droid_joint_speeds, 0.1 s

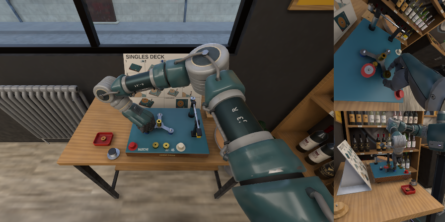R joints 101 9 -114 81 -70 107 8, 493 -26 883, 0 0 -100, -51 -86 0, 18, tips 15 24 124, 15 69 125, 7 44 67, -10 42 59, -22 41 54. Torso joints 621. Base. Camera 133 -22 1344, 68 -18 -71, -26 -97 0

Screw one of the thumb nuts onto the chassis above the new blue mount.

[0.19, 0.13, -0.05, 0.83, -0.91, -0.28, -1.21, 0.81, 0.000, 0.000, 0.000, 0.000, 0.011, 0.000, 0.000, 0.000, 0.000, 0.000, 0.008, 0.016, -0.005, 0.000, 0.012, -0.001, 0.000, 0.000, 0.00]
